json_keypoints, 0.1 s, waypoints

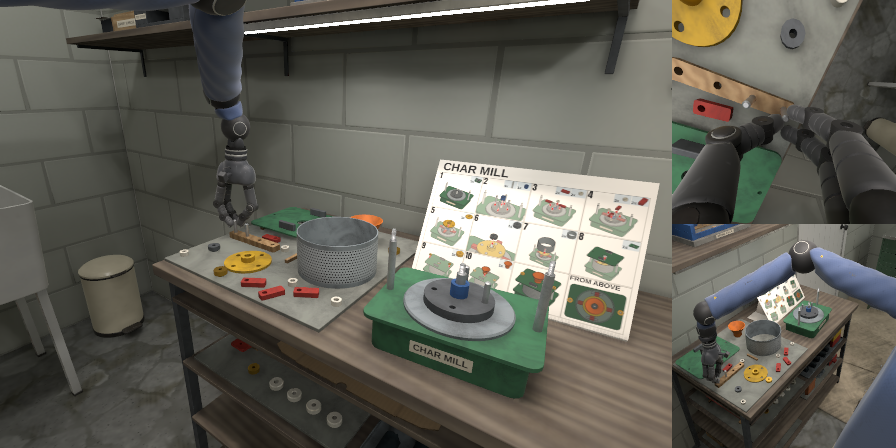R 801 209 63, -6 4 -100, -54 84 6, 0, tips 0 -11 176, 15 13 178, -15 6 177. Base. Camera 351 -758 433, 61 71 -35, 76 -65 1
{"arm": {"points": [808.4, 204.7, 182.4, 806.8, 201.0, 62.0, 796.1, 217.9, 63.3], "thumb": [0.0, -11.3, 175.7], "index": [15.2, 12.7, 177.8], "middle": [-15.2, 6.4, 176.7]}, "base": [0.0, 0.0, 0.000]}

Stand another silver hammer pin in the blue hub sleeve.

{"arm": {"points": [808.5, 205.1, 188.6, 807.1, 201.3, 68.2, 796.4, 218.2, 69.5], "thumb": [0.0, -3.9, 172.6], "index": [15.2, 4.7, 175.0], "middle": [-15.2, 3.9, 175.4]}, "base": [0.0, 0.1, 0.000]}
